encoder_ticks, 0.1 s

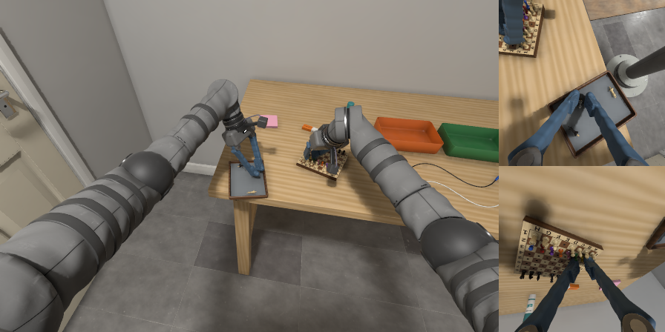R joints 58 8 -49 55 -160 78 169, 765 -49 37, 44 24 -86, -38 92 7, 10. L joints 62 8 -33 36 101 -119 122, 659 117 33, -18 -44 -88, -92 39 0, 12. Camera 99 18 629, 68 15 -71, 21 -98 0
2708,2138,1492,2668,228,2934,3974,10,2754,2141,1668,2455,3200,690,3431,12

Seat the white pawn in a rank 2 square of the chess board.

2726,2134,1491,2663,230,2948,3970,10,2754,2136,1666,2436,3187,708,3407,12
